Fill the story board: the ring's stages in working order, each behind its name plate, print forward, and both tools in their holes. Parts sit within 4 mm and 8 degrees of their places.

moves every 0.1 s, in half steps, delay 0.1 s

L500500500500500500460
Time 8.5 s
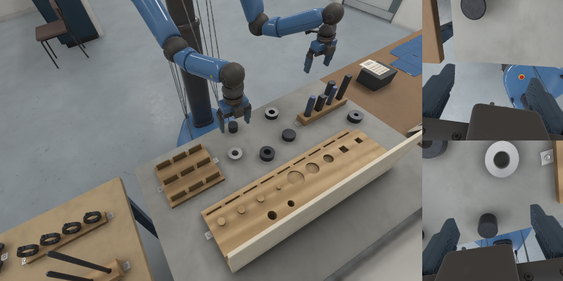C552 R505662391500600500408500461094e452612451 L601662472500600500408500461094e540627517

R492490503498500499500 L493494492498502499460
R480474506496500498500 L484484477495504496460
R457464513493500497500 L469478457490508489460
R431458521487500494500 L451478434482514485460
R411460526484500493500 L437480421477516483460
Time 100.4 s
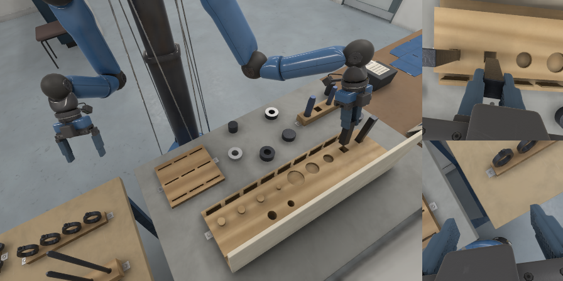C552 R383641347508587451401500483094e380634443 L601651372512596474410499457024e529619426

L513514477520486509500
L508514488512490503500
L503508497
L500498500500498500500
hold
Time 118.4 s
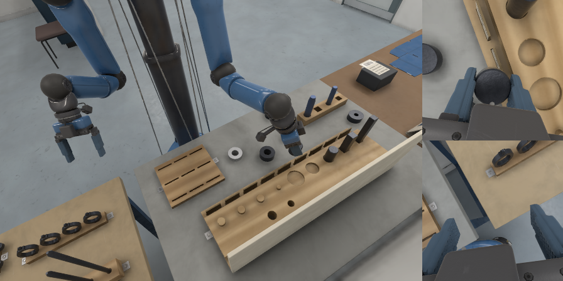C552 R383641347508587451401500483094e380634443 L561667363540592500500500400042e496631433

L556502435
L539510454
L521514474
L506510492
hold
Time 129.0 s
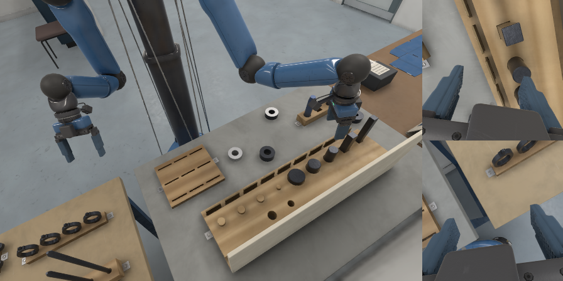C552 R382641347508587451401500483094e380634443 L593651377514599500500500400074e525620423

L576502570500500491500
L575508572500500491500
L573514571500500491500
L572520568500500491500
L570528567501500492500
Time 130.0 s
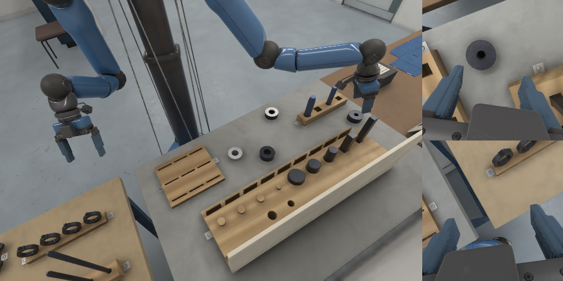C552 R383641347508587451401500483094e380634443 L631667413528596499499500400074e539615436

L513564515
L505544504499500497500
L501522498
hold
hold
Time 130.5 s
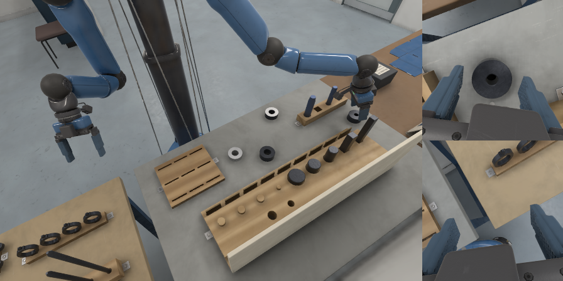C552 R383641347508587451401500483094e380634443 L634680416529596499499500400074e540614437

L498500499
hold
hold
L500506500
L497516501502498501500
L497526501
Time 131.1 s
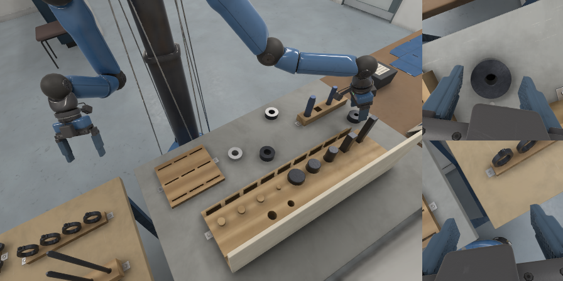C552 R383641347508587451401500483094e380634443 L634680416529596499499500400074e540615437

L500530500501500498487
L500526500
L500518500500500500500
hold
L500500500
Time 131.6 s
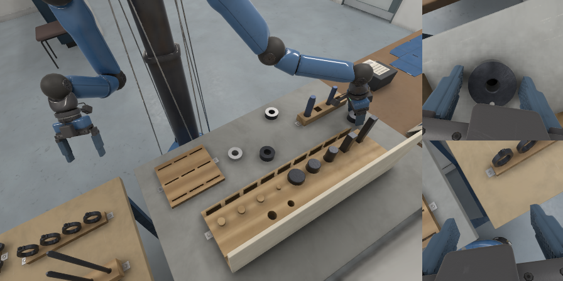C552 R383641347508587451401500483094e380634443 L634688416529596500500501400063e541613436

L500498500500500500460
L498500499500500500460
L500500500500500500490
L500500500500500500490
L500496500500500500490
L498478499
L495456496
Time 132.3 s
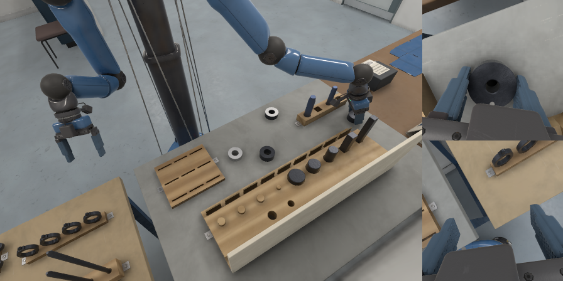C552 R383641347508587451401500483094e380634443 L633687416529596501500501400057e540614436

L487428485
L470410475
L456410462
L443424452
L435438444
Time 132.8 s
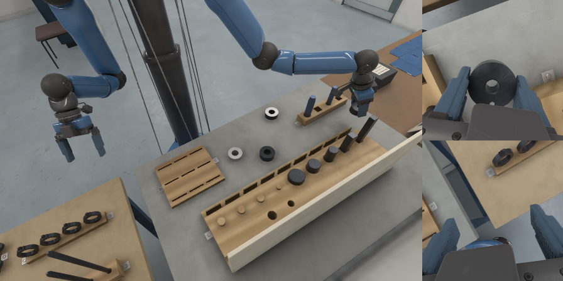C552 R383641347508587451401500483094e380634443 L626668409530596500500500400057e532619434

L432450438
L427458434
L423464432
L423470432
L421476431
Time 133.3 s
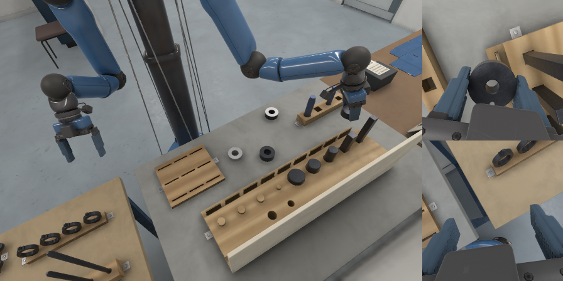C552 R383641347508587451401500483094e380634443 L606656392530596501500501400057e522623429

L421482431
L420486430
L420488429
L420492430
L421496431
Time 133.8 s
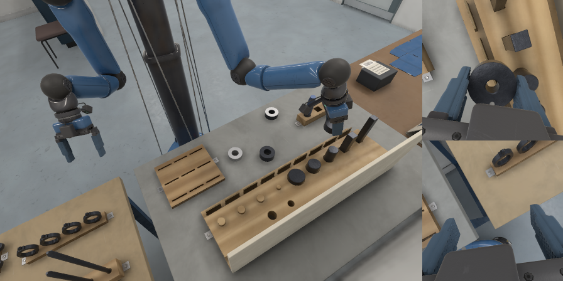C552 R383641347508587451401500483094e380634443 L587652374530596501500501400057e515625424

L421500431
L421504431
L421506431
L423510432
L423516432
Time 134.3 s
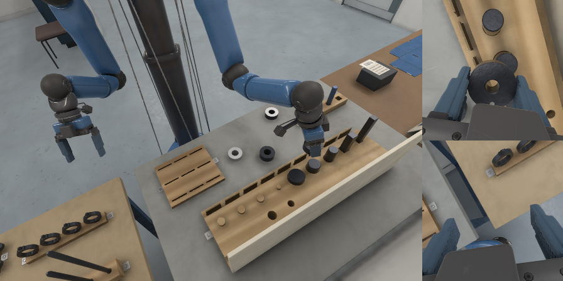C552 R383641347508587451401500483094e380634443 L563654353530595501500501400057e506624416

L422522434
L424528435
L432538443
L444546450
L464544468
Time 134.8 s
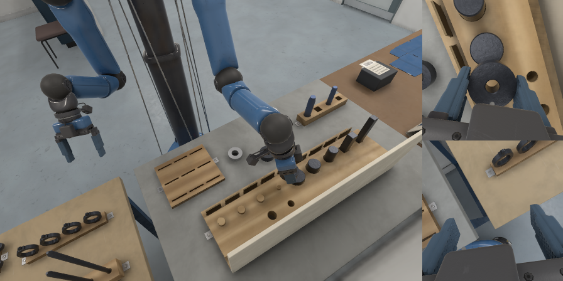C552 R383641347508587451401500483094e380634443 L545662336530595501500501400057e501623410

L484534486
L495516498
L499502502
hold
hold
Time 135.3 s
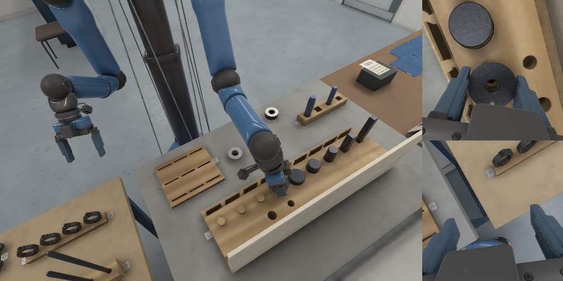C552 R383641347508587451401500483094e380634443 L540670332529596500500501400057e499622408

L499500502
L499506502
L499512502
L499514502
L499512502
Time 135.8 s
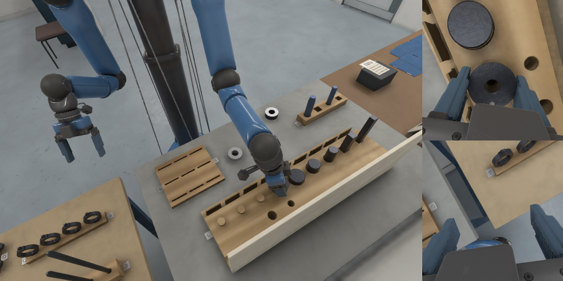C552 R383641347508587451401500483094e380634443 L540673332529596501500501400057e499622408

L499510502
hold
hold
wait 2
L500500500498500499510
L500500500498500499505
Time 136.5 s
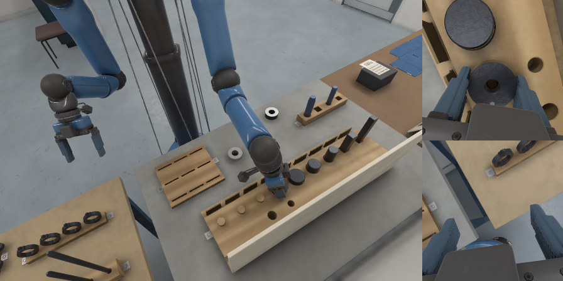C552 R383641347508587451401500483094e380634443 L540675332530596500500500400057e499622408

hold
hold
L500490500
L500472500
L498462504497500501500
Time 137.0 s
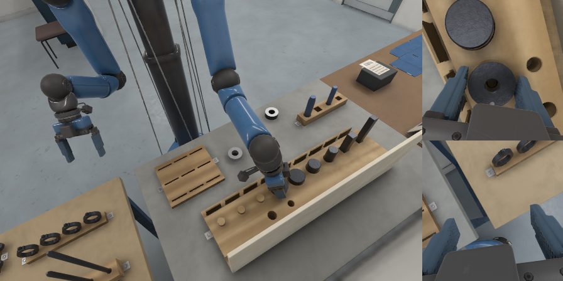C552 R383641347508587451401500483094e380634443 L540673332530595500500500400062e499622409

L500464509492500499500
L501474518485500495500
L500484524477500492500
L499494535472500489514
L500500544468500488500
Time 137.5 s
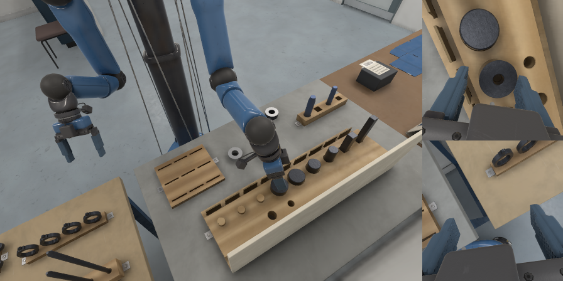C552 R382641347508587451401500483094e380634443 L539666337535592483499483402062e495629422

L499506559472502489500
L496514575481502494500
L495522583495502502500
L492528584511502509500
L492530575522500514500
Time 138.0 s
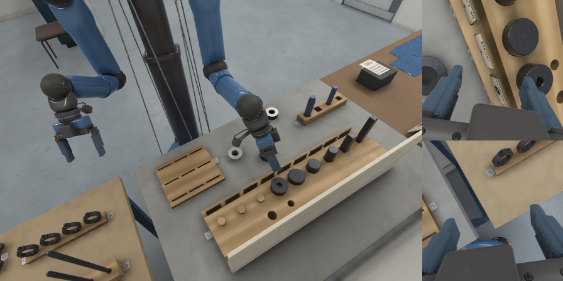C552 R382641347508587451401500483094e380634443 L538671358536589473497472404076e487634446

L494530561527500519500
L495528550528500520500
L494524543529500518500
L493520534524500515500
L496518524515500511500
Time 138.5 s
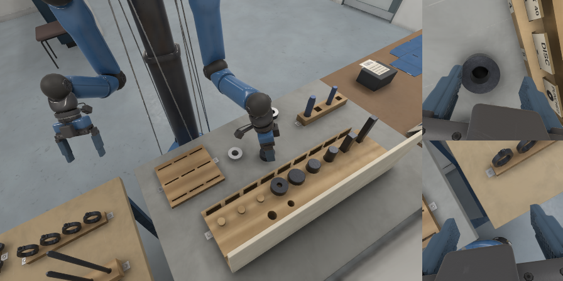C552 R383641347508587451401500483094e380634443 L536678372520598496500496400076e489634444

L498512514508500506500
hold
L500500500
hold
L500500500
L500504500
L500512500502500501500
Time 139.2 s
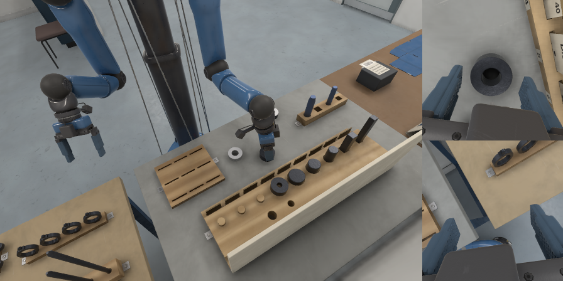C552 R382641347508587451401500483094e380634443 L536680373518598499500499400076e489634444

L500522500
L500532500
L499534502500500500487
L500524500
L500512500
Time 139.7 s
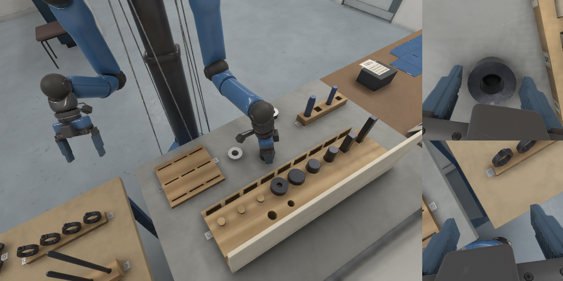C552 R382641347508587451401500483094e380634443 L536686373517599500500500400076e489634444

L500504500
hold
hold
L500500500500500500460
L500500500500500500460
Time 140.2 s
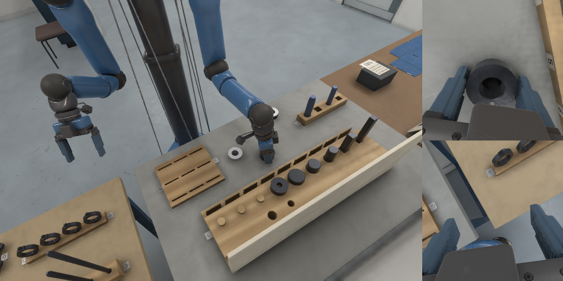C552 R382641347508587451401500483094e380634443 L536688373517599500500500400058e489634444

L500500500500500500490
L500500500500500500490
L499488497500500500490
L498470490
L494448471
L485430445
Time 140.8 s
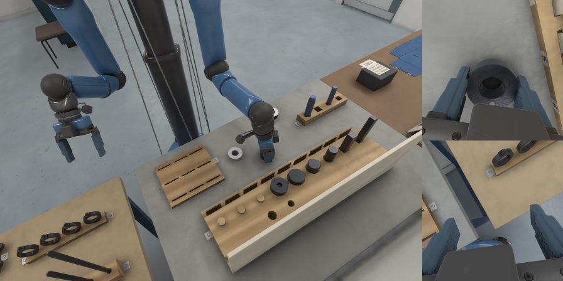C552 R383641347508587451401500483094e380634443 L536684372517599500500500400058e489634443

L479428425
L477434415
L477442410
L477448406
L476458403
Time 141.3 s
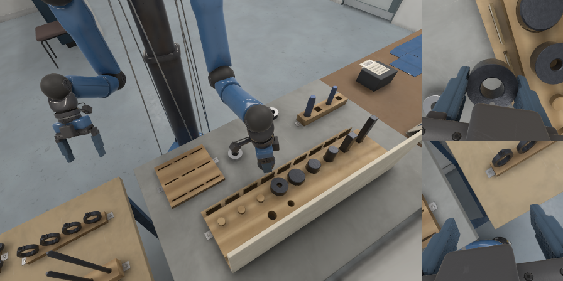C552 R383641347508587451401500483094e380634443 L529666347517598501500501400058e495628420

L475468401
L474488407
L477514419
L484532444
L493536473
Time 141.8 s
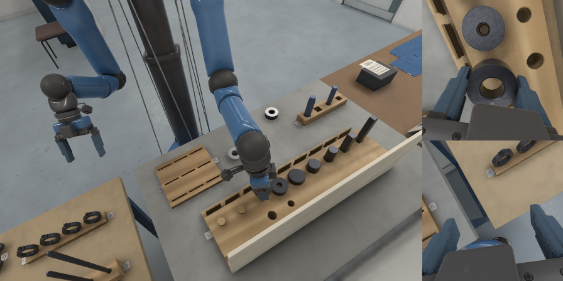C552 R382641347508587451401500483094e380634443 L524665325517598501500501400058e497619403

L499528493
L499512502
hold
hold
hold
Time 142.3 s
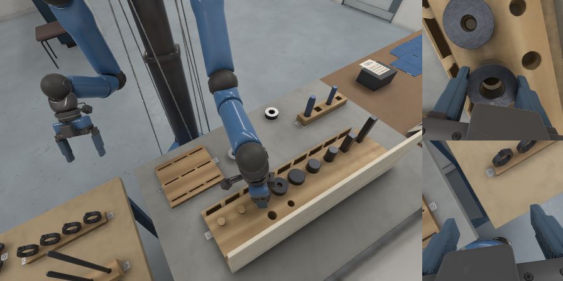C552 R383641347508587451401500483094e380634443 L523671323517599500500500400058e496618401

L499502502
L501506503
L501508503
L499506502
L499510502
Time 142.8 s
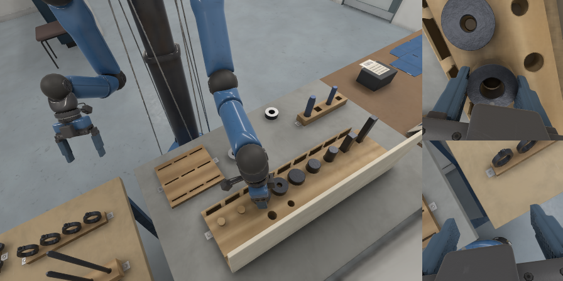C552 R383641347508587451401500483094e380634443 L523673323517599500500500400058e496618401

L499512502
L499510502
L500506500
hold
hold
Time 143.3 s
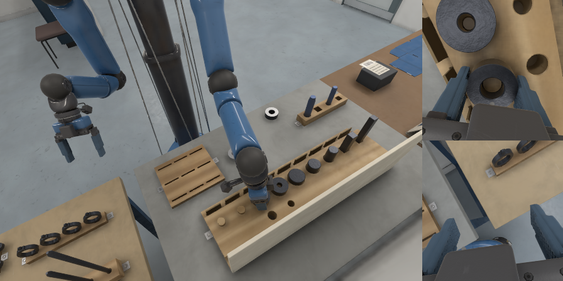C552 R382641347508587451401500483094e380634443 L523676323517599500500500400058e496618401

hold
L499502502500500500510
L499502502500500500506
hold
hold
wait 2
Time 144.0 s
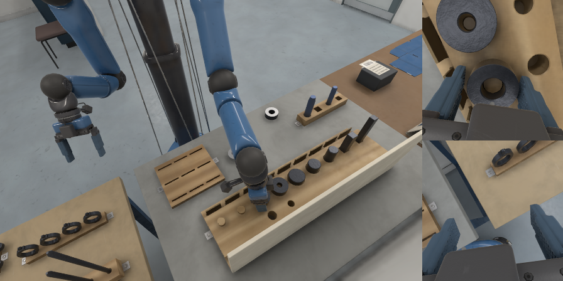C552 R382641347508587451401500483094e380634443 L523676323517599500500500400066e496618401

L500494500
L500476500
L502454501
L509430509500506500500
L521414521500514500500
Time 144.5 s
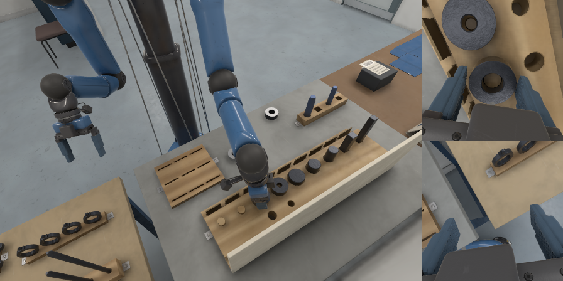C552 R382641347508587451401500483094e380634443 L523671323517599500500500400064e496618401

L536422536499524497500
L548440548500532496512
L551460556500536496500
L551474556500538496500
L547486556500538496500
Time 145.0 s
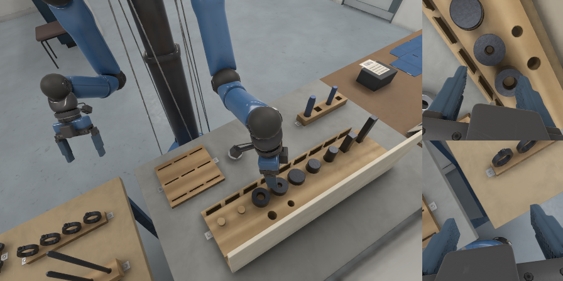C552 R382641347508587451401500483094e380634443 L535652335519598494472499404064e500623411

L542494557500536496500
L540498558500536496500
L537500559498536495500
L533504559497536497500
L530508560497538497500
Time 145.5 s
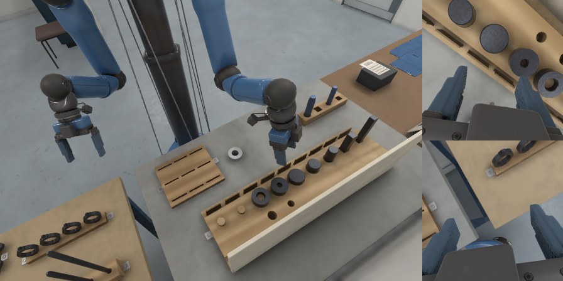C552 R382641347508587451401500483094e380634443 L546650351519597485440500420076e500629425

L527510561497538497500
L525512562497536497500
L520514562497536497500
L518514561497536497500
L516516562497536497500
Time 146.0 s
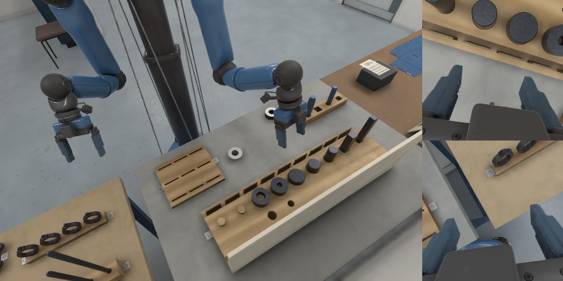C552 R382641347508587451401500483094e380634443 L553654368515596475416499446076e497632438

L512518565496538498500
L508520565496538498500
L506520564496536498500
L502522567496536498500
L500524568496536498500
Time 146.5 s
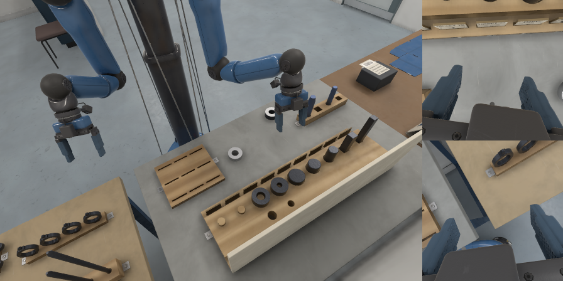C552 R382641347508587451401500483094e380634443 L555659386506594468402499479076e490634448

L497526569496538498500
L494526570498538499500
L490528570497536501500
L487530571497536501500
L485532572496538500500
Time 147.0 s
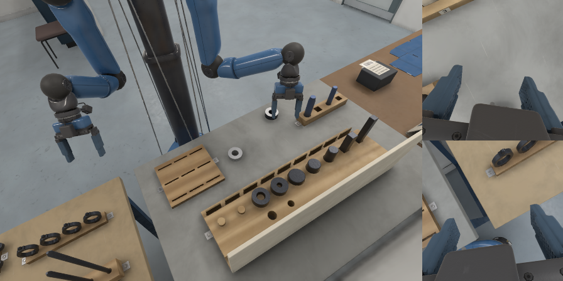C552 R382641347508587451401500483094e380634443 L554667406494593464401499514076e484634452

L482534573496538500500
L478538571497536501500
L480540568499534502500
L483536552499526502500
L490530531500516500500
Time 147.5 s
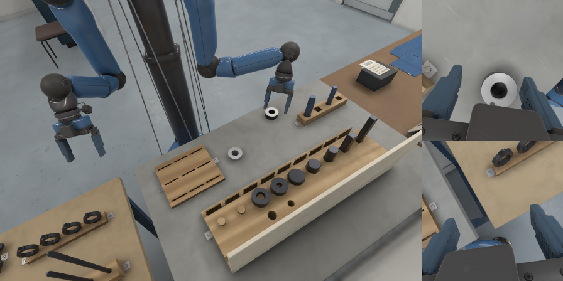C552 R382641347508587451401500483094e380634443 L549676423482591464410500544076e481634452

L496518514
L498504504
hold
hold
L498506499
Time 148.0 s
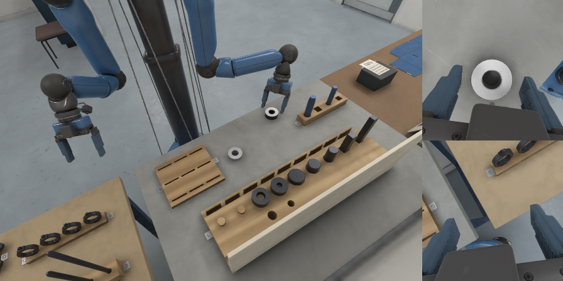C552 R382641347508587451401500483094e380634443 L548680427479591465414500550076e480634451

L497516501
L497526501
L500528500500500500487
L501524498
L503516499
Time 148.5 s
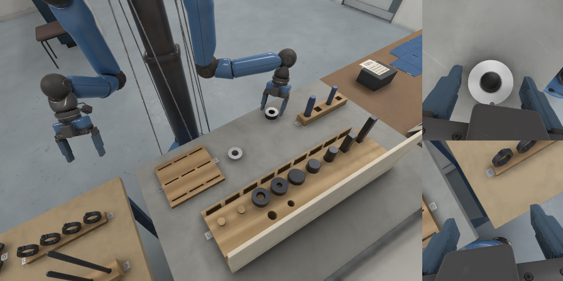C552 R382641347508587451401500483094e380634443 L547686427479591465414499550076e480634451

L500508500
hold
hold
L500498500498500499460
L500498500500500500460
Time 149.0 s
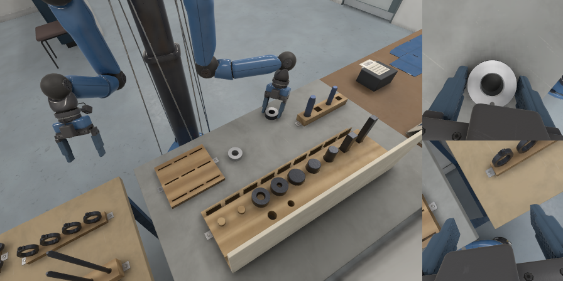C552 R382641347508587451401500483094e380634443 L547687427479591465414500550058e479634451

L500500500500500500490
L500500500500500500490
L500496500500500500490
L498480495
L494460484
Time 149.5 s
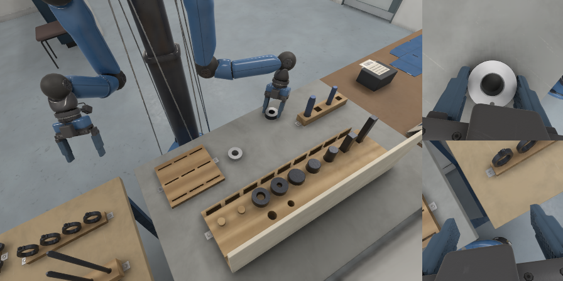C552 R382641347508587451401500483094e380634443 L547687427479591465414500550058e479634451

L486448458
L475440434
L468444420
L467452413
L467456408
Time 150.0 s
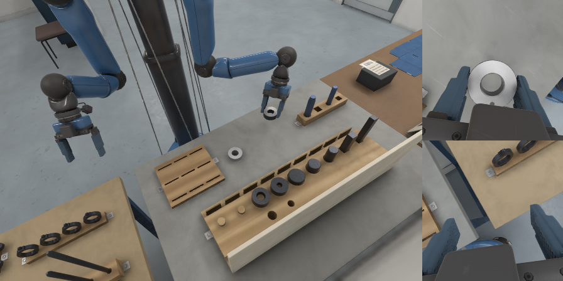C552 R382641347508587451401500483094e380634443 L542674414480592466414500551058e478634453

L468460406
L466464405
L466466405
L464468405
L465470403
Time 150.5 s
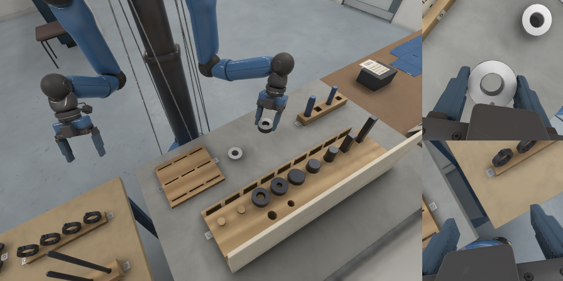C552 R383641347508587451401500483094e380634443 L533664388479592466414500551058e483634453

L465474403
L465476403
L466478401
L466480401
L466484401
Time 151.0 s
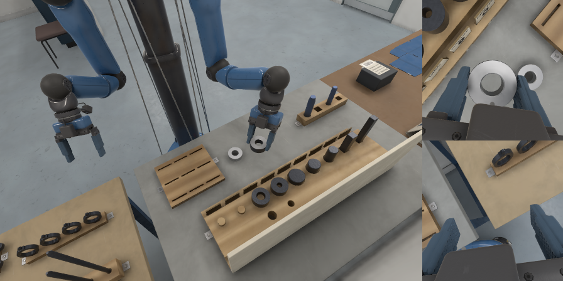C552 R383641347508587451401500483094e380634443 L522657358479592465414500551058e493633439

L466488401
L464492400
L464498400
L466506401
L467516404
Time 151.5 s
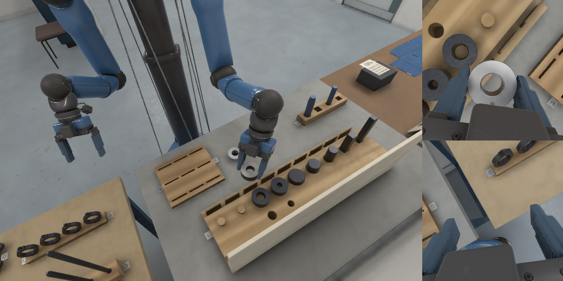C552 R383641347508587451401500483094e380634443 L512657331479592466414499551058e497628420

L471534414
L477548430
L488548459
L497536483
L501518498
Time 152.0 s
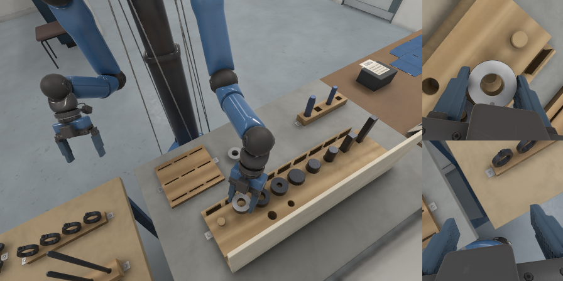C552 R382641347508587451401500483094e380634443 L506667313479592466414499551058e497624410

L502502501
hold
hold
L500504500
L500508500
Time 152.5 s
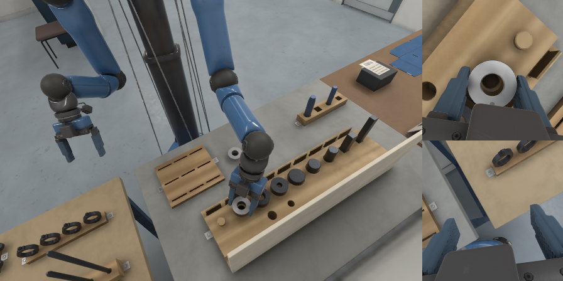C552 R383641347508587451401500483094e380634443 L506670313479591465414500550058e497623410

L500508500
L501506503
L501510503
L499514502
L500510500
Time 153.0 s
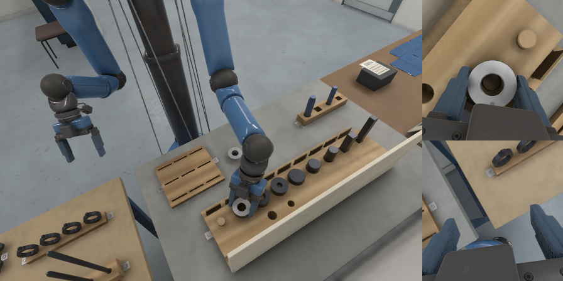C552 R383641347508587451401500483094e380634443 L506673313479591465414500550058e497624410

L500506500
hold
hold
L499502502501500498510
L499502502501500498506
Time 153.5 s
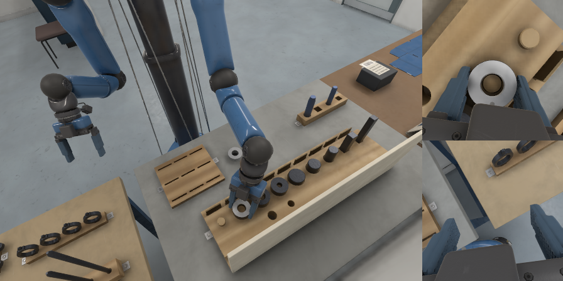C552 R382641347508587451401500483094e380633443 L506675313479591465414500550058e497623410

L499502502500500500500
hold
hold
hold
L500488500
